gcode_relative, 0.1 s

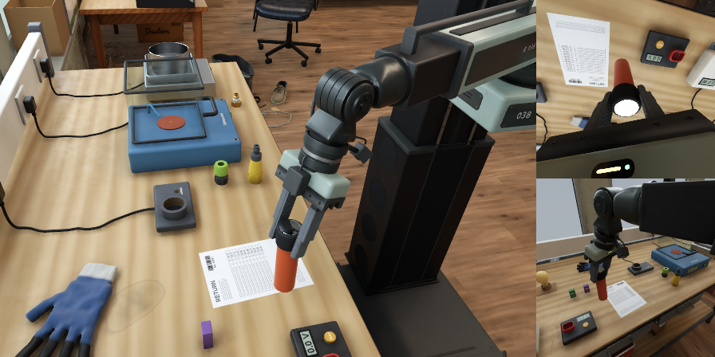R 331 -644 187, 13 -30 -95, 91 41 0, 45. Camera 810 -823 698, -77 22 -60, 25 97 5

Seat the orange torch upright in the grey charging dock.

G91 G1 X-12.0 Y-7.2 Z0.0 A0.0 B0.0 C-1.0 S35.2
